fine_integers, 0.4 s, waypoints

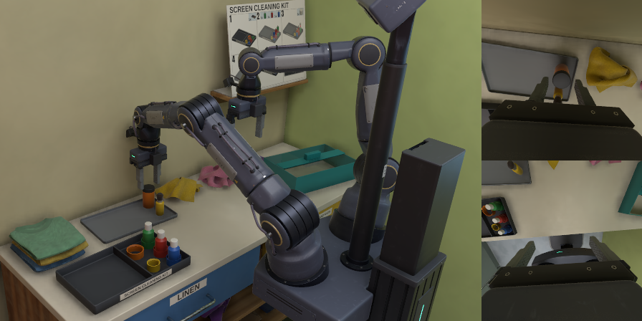R 376 27 292, 0 0 -100, 0 -100 0, 110. L 636 176 90, 0 0 -100, 1 -100 0, 53. Base. Camera -549 1070 854, 61 -68 -41, -72 -69 7
37644,2725,29208,31405,0,-27,11000,63639,17609,8973,-31388,-116,43,5250,0,0,0

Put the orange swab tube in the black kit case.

37658,2736,29198,31408,1,-9,11000,63968,17593,4464,-31380,-124,6,5250,-14,1,1
